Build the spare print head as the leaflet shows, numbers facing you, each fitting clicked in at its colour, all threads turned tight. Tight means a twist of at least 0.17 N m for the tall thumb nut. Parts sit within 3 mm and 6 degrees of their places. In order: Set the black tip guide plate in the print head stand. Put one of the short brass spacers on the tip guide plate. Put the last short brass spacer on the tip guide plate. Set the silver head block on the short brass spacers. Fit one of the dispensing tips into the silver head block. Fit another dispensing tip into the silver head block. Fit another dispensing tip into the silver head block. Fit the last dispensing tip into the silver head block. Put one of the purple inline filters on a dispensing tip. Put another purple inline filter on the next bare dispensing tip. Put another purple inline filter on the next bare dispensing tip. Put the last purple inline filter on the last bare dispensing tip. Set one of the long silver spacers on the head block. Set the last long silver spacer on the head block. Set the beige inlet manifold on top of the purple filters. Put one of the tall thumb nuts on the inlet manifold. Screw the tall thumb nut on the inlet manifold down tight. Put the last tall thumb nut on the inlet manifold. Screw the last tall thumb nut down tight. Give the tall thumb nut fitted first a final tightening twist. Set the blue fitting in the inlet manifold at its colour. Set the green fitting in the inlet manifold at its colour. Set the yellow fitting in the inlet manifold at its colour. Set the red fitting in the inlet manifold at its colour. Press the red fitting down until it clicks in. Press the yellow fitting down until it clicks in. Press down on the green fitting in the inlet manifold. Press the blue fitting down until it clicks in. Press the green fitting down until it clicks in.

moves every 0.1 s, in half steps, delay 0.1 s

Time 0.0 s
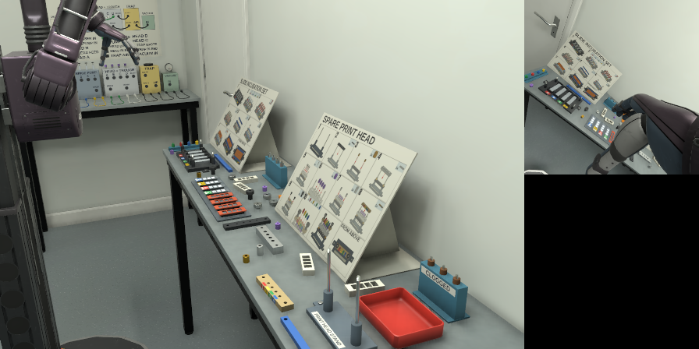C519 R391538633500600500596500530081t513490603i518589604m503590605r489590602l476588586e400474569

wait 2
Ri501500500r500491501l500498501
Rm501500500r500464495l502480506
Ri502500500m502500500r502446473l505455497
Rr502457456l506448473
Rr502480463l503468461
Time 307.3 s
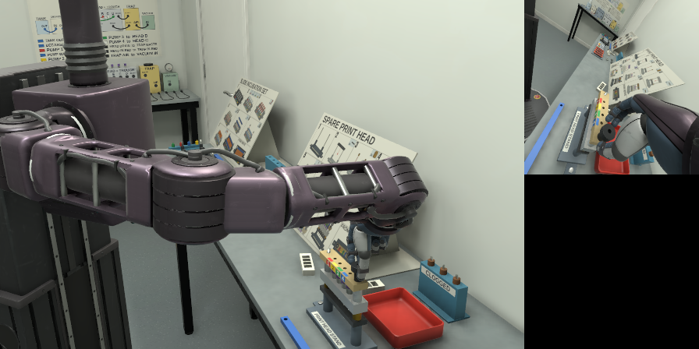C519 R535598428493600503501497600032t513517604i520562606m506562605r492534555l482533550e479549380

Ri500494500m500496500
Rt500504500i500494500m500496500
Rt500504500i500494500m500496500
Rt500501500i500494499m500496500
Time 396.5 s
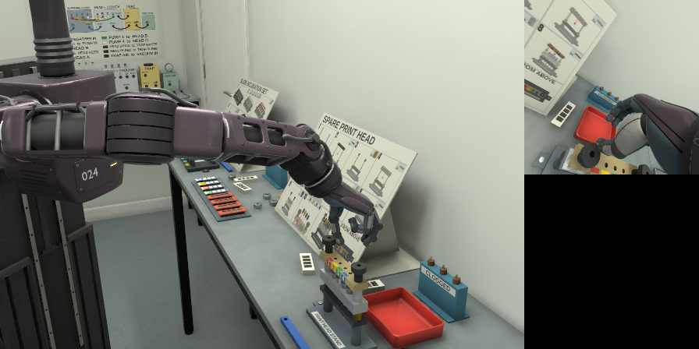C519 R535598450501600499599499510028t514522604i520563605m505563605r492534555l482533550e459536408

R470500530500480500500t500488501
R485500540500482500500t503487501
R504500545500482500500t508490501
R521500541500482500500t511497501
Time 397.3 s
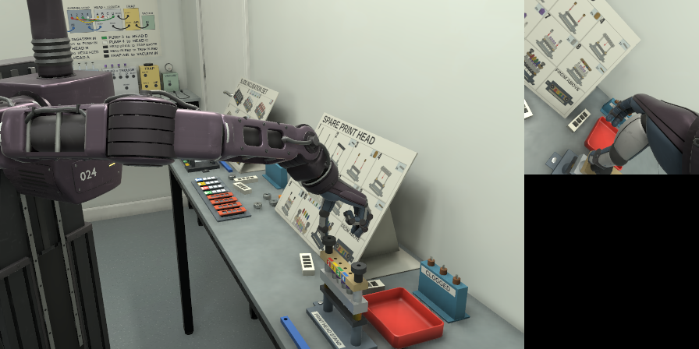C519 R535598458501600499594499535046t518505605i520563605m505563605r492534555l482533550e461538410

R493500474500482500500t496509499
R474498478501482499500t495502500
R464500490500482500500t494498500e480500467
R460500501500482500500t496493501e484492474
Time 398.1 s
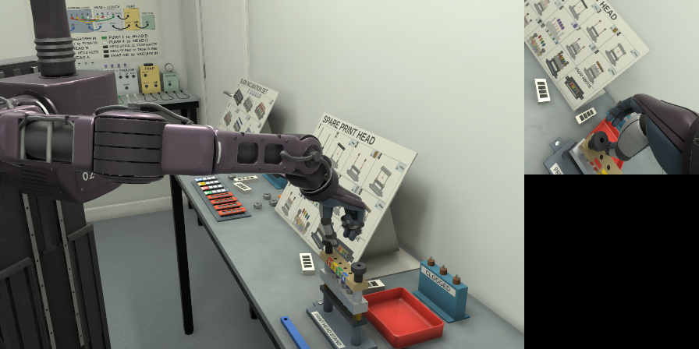C519 R530598454502600500582498557031t502520603i520563605m505563605r492534555l482533550e457540403

R518500543500482500500t518497502
R528500531500482500500t519507502
R530500518500482500500t518516501
R522500507501482501500t516524501
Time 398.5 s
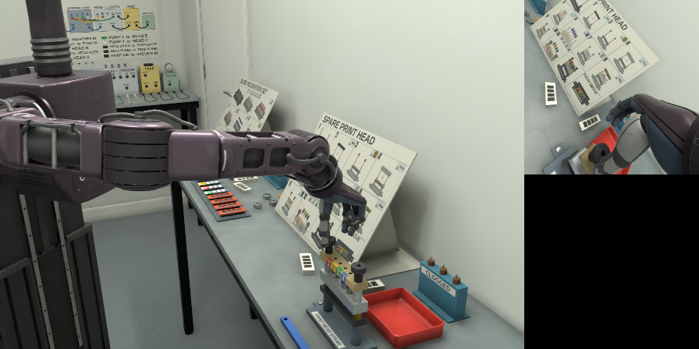C519 R532598458502600499575499566057t507494603i520563605m505563605r492534555l482533550e460544408

R510502499503482500500t511530499
R496502493501482499500t507534498
R479500492501484499500t506535496
R466500501500484500500t506531495
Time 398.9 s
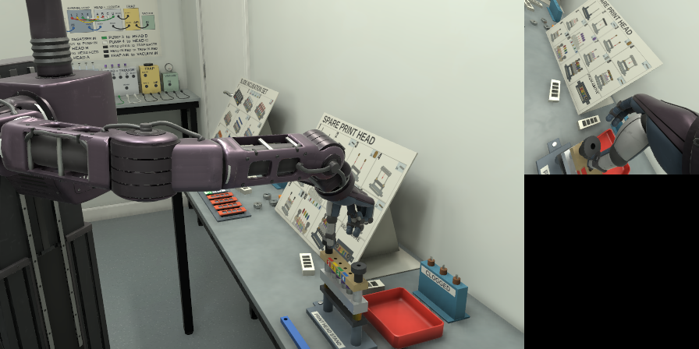C519 R534598455502600500565499576048t515502604i520563605m505563605r492534555l482533550e460548409

R460500512501482501500t507523495
R465498532501482501500
R475498547501482501500t513511498
R488498557501482501500t517509499
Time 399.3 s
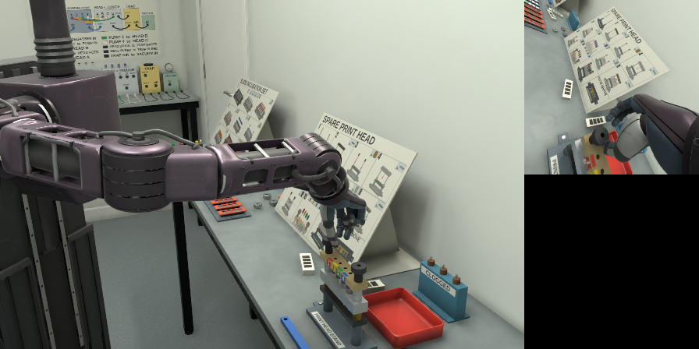C519 R529598454502600500556499583027t505524602i520563605m505563605r492534555l482533550e458549404

R497498559501482501500t522510499
R509498551501482501500t526514498
R513500535500482503500t528513498
R519498497499484499500t505496501
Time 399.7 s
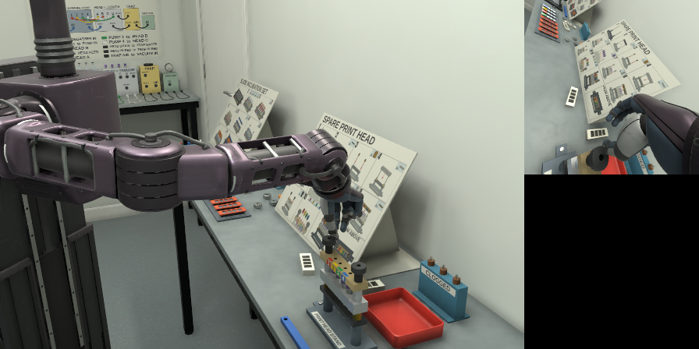C519 R530598462501600501545498589024t516527602i520563605m505563605r492534555l482533550e461550411

R512502475500484500500t491488503
R499502466500482500500t488487503
R483500470500482500500t491491501e494498484
R470500476500482500500t494491501
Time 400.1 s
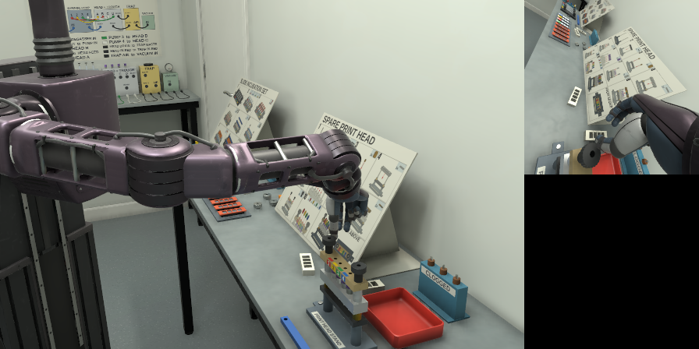C519 R532598460501600501534498594027t518524603i520563605m505563605r492534555l482533550e463552416

R464500476500482500500t498487502
R469500469499482501500t503483503
R476500465499486501500t508480503
R481500479500492500500t512484502
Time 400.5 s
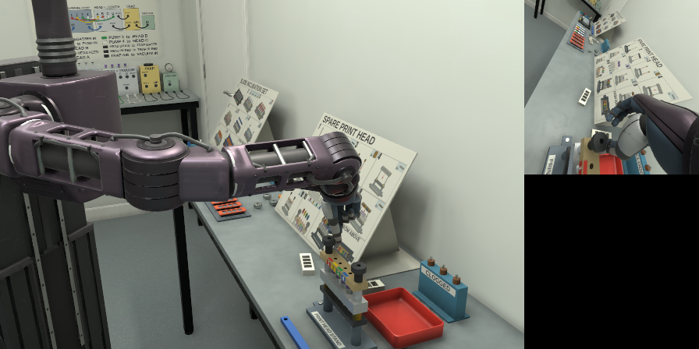C519 R528598455502600501522499598028t503522603i520563605m505563605r492534555l482533550e461552411

Rt505498500
R500500503t500505500
Rt499507500
hold
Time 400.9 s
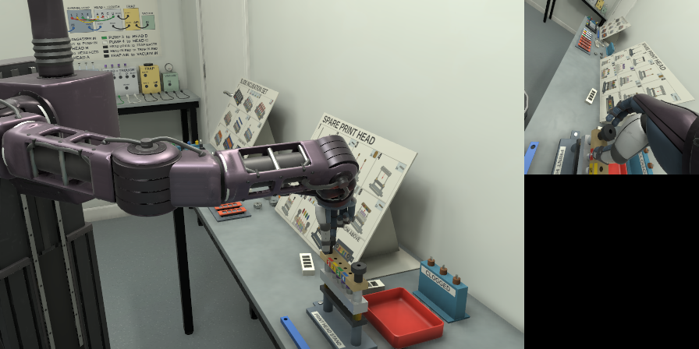C519 R526598452502600501518499598039t513512605i520563605m505563605r492534555l482533550e460552410

R500500503
R501500504
hold
hold
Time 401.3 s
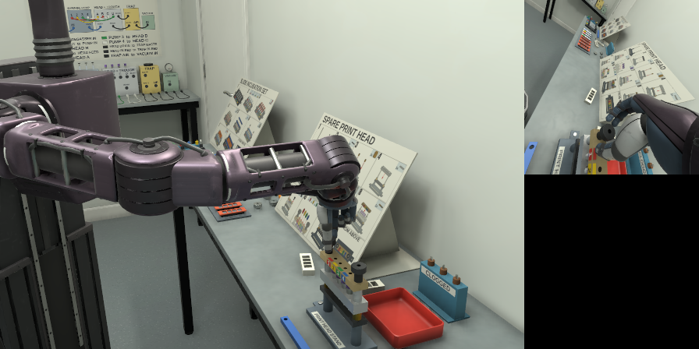C519 R526598452502600501518499598036t513515605i520563605m505563605r492534555l482533550e461552410

R500500503
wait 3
Rt500504500i500497500m500497500
Rt500505500i500496500m500495500
Rt500505500i500496500
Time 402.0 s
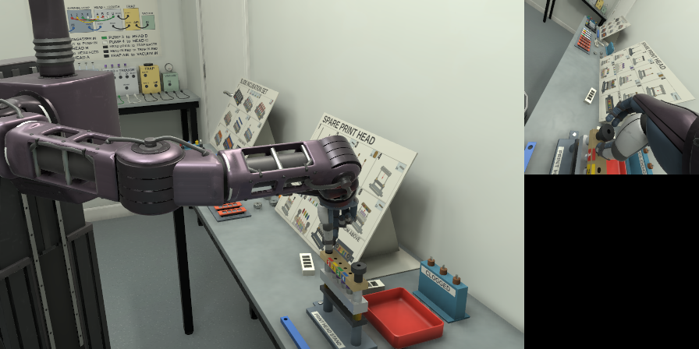C519 R526598452501600501519499598032t513517605i520562605m505562605r492534555l482533550e461552411

Rt500505500i500496500m500495500
Rt499505500i500496500m500495500
Rt499505500i500496500m500495500
Rt500500499i500496500m500495500
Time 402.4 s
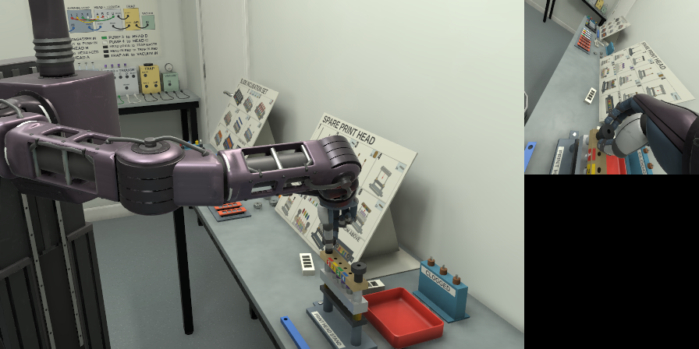C519 R526598452501600501519499598022t513521605i520556605m505555605r492534555l482533550e461552411

Ri500496500m500495500
Ri500496500m500495500
Ri500495500m500500499
Rt500503500i500499500m500499500
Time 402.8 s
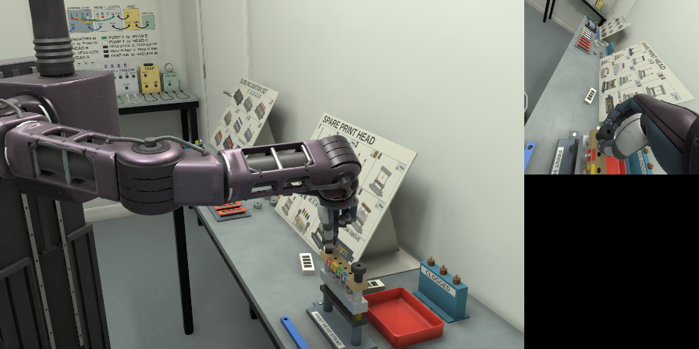C519 R527598453502600501518499598019t513520604i520552606m505551605r492534555l482533550e461552411

Rt501515496i499495498m500494497r500500499l500500499
Rt502522494i498491497m499490496r500500497l501500498
Rt502523492i498489496m499489495
Rt503523492i498488496m499489495l501500498
Rt503525491i498486495m500487494r500500498l500500498
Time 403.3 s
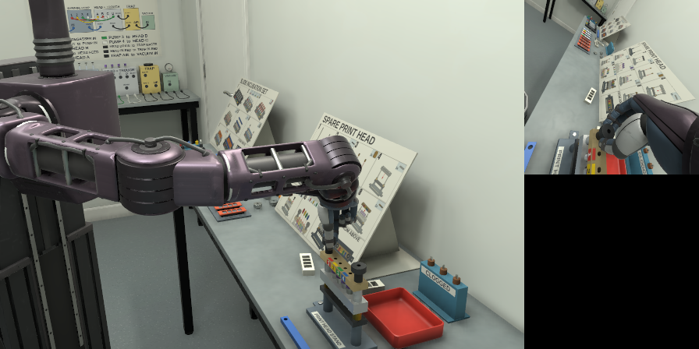C519 R526598452501600501518499598015t512523604i520552605m505550605r492534553l482533548e461553411

Rr500500498
Rt504526490m499487494r500500498l500500498
Rt504529488i497485494m498486493r500500498
Rr500500498l500501498
R499498501500502500500t505530488m500486493r500500498
R499498501500530500500t505530487r500501498l500501498
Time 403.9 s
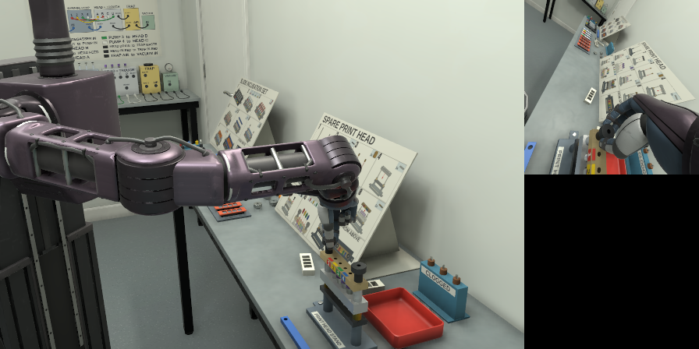C519 R526598452501600501519499598014t512523604i521551605m504549605r492534549l482534545e461553411

R499500501499568501500t505531486i497484493e467478443
R499500501497594500500m499485492l500501499
R497498503500598500500t506533484i496483492m498484491r499501499
R497498503501594499500
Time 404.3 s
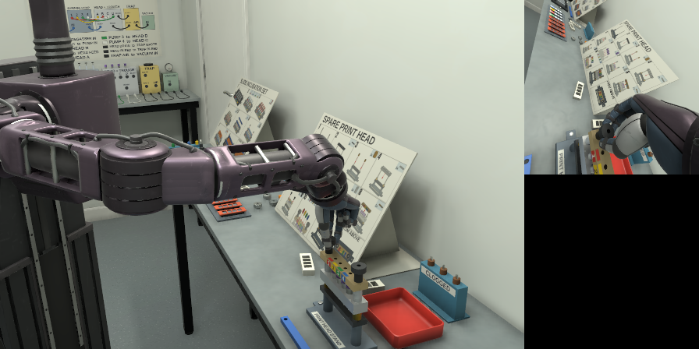C519 R527598452501600499552500585014t511524604i522551605m506549605r492535548l482534543e457549403

R496500504501588499500e493442495
R495500507500588500500e504462510
R495500507500596500500t509533484m495482490r500501500
R498498507499602499500
